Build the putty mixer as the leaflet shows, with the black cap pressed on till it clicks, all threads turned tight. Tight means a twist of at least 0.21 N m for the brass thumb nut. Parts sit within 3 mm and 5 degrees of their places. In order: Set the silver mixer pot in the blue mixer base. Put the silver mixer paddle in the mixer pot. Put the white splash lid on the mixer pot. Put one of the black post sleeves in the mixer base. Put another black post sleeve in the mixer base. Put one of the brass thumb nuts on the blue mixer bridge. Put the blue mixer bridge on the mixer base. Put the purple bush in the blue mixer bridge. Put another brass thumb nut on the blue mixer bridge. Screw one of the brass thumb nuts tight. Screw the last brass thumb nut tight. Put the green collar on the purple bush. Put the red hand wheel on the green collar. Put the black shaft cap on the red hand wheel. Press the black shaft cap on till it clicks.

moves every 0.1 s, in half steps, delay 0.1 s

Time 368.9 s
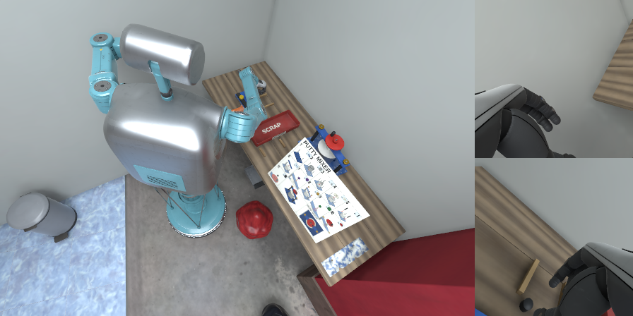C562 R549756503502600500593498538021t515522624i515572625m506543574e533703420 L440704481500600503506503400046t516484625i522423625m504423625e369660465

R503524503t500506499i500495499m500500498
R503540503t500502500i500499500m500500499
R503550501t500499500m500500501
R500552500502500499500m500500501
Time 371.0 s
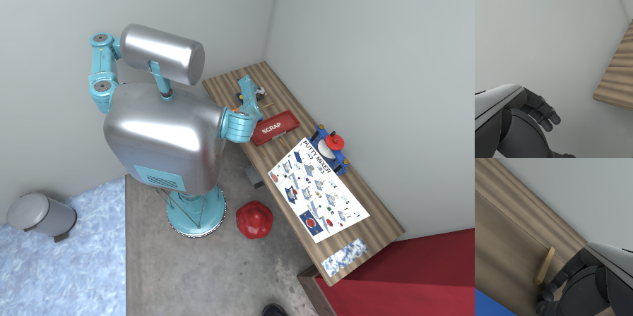C562 R549769504502600501593498538006t515531624i515561626m506543574e528702422 L440704481500600503506503400046t516484625i522423625m504423625e369660465

Rt501512497i502489496
Rm500500497
Rm500500497
Rm500500497
Rm500500497
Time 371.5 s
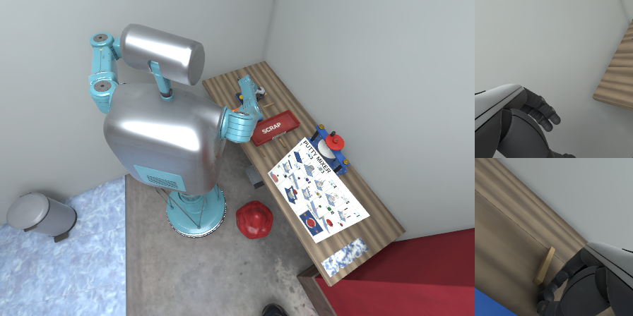C562 R549769504502600501593498538004t515532624i516559625m506544570e528702422 L440704481500600503506503400046t516484625i522423625m504423625e369660465

hold
R500498500m500500497
R502480499
R504456494
R516432480500502500500m500500497e552508472
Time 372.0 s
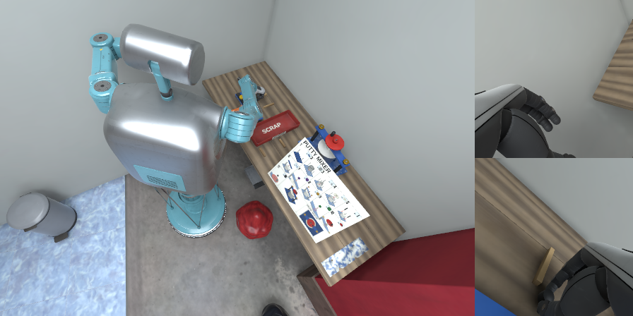C562 R549768504502600501593498538004t515532624i516559625m507544566e529703422 L439704481500600503506503400046t516484625i522423625m504423625e369660465

R527418463
R542424445
R552434431498502501500t502511497m500501499
R559450420498504501500
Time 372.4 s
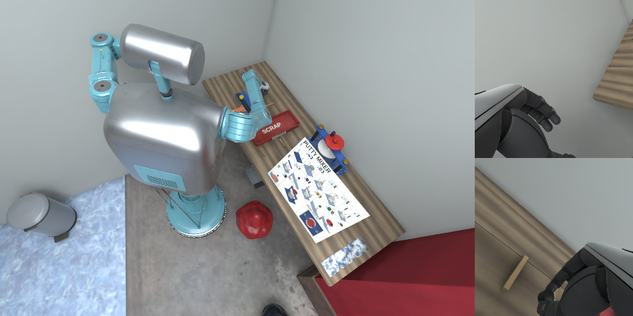C562 R555753497502600502593498537004t515532624i516559625m507544564e541705414 L440704481500600503506503400046t516484625i522423625m504423625e369660465

R564460415
R566470414498504501500
R567474413
R567476413500504500500e561484420
